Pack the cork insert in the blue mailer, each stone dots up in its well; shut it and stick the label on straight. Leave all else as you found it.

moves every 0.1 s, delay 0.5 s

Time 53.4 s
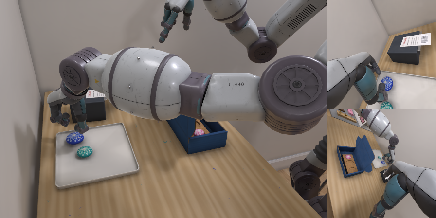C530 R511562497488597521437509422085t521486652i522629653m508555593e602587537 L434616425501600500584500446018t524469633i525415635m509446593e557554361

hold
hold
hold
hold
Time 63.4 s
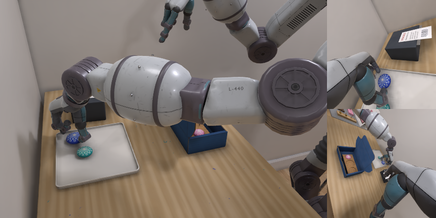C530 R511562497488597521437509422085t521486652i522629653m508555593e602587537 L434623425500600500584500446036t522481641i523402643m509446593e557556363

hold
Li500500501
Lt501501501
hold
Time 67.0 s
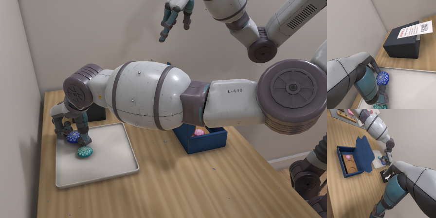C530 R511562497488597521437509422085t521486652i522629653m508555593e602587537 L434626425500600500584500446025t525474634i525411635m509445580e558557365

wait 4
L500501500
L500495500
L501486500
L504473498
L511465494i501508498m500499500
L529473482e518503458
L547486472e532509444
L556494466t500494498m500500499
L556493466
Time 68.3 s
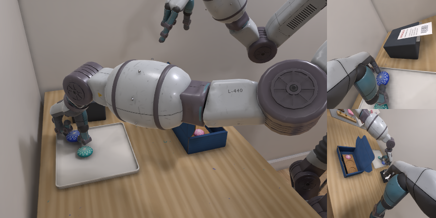C530 R511562497488597521437509422085t521486652i522629653m508555593e602587537 L434622425500600500584500446025t525473633i525411635m509445580e558557362

L557495466
L557496467
L557495467
L557495466
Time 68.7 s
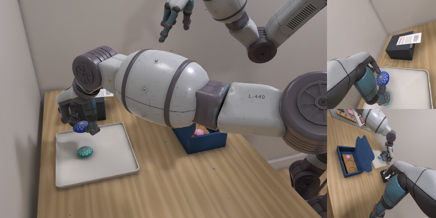C530 R511562497488597520437509422085t521486652i522629653m508555593e602587537 L448613417499600499585500447025t525474633i525411636m509444580e569559341

L557495466
L557495466e545477452
L556495466
L557495468
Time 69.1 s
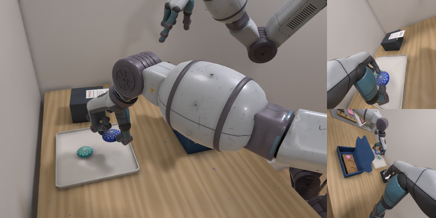C530 R511562497488597520437509422085t521486652i522629653m508555593e602587537 L471610403499600500585501447025t525473633i525411636m509445579e588560320

L559495474
L562496482
L563497497
L562498512
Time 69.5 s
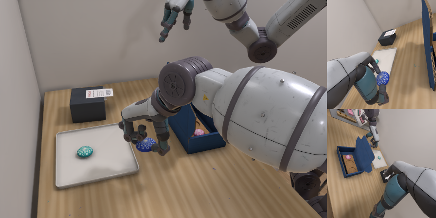C530 R511562497488597520437509422085t521486652i522629653m508555593e602587537 L495607389499600500585501447025t525473633i525411636m509445579e608551300

L559499524
L551500533
L527501545
L501502556
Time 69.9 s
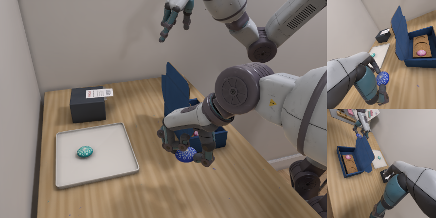C530 R511562497488597520437509422085t521486652i522629653m508555593e602587537 L520605379499600500585501447025t525473633i525411636m509445579e626536285

L483502561
L475501562500500500500e460559553
L473501561
L474501560
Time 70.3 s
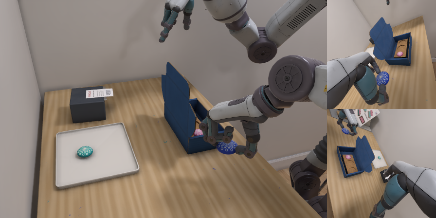C530 R511562497488597521437509422085t521486652i522629653m508555593e602587537 L543604391499600500585500447025t525473633i525411636m509445579e631539285

L477502557
L478502552
L484507538
L491511522
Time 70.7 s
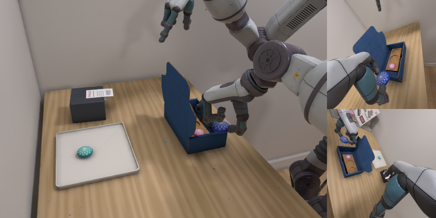C530 R511562497488597521437509423085t521486652i522629653m508555593e602586537 L536605416500600500585500447025t525473633i525411636m509445579e616565307

L497508508
L500503502
hold
Lt499494499i501508497
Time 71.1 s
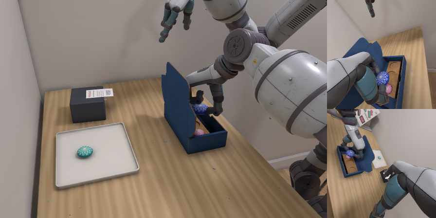C530 R511562497488597521437509423085t521486652i522629653m508555593e602587537 L526606439500600500585500447025t525473633i525411636m509445579e603577328

hold
hold
hold
hold
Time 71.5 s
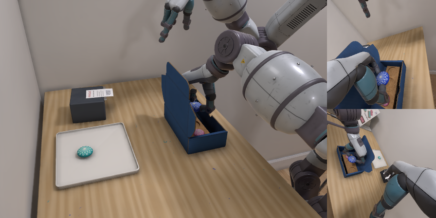C530 R511562497488597521437509422085t521486652i522629653m508555593e602587537 L525609442500600500585500447025t525473633i525411636m509445579e602578330

L500499499
L500499499500499500500
hold
hold
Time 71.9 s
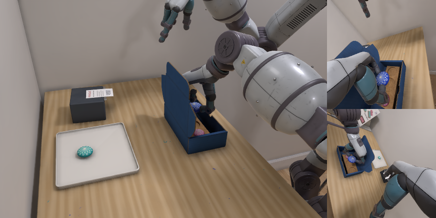C530 R511562497488597521437509422085t521486652i522629653m508555593e602587537 L524609442500600500585500447025t524474634i525411635m509445579e602578330

hold
hold
hold
hold
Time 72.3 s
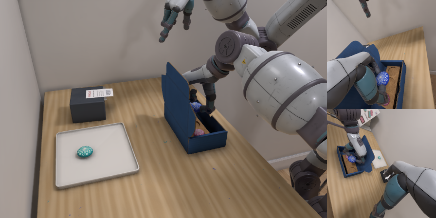C530 R511562497488597521437509422085t521486652i522629653m508555593e602587537 L525609442500600500585500447025t524474634i525411635m509445579e603578330

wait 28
Lt501494498i501508497
hold
hold
hold
hold
hold
L498511500500501500500
L497522499
L498528499
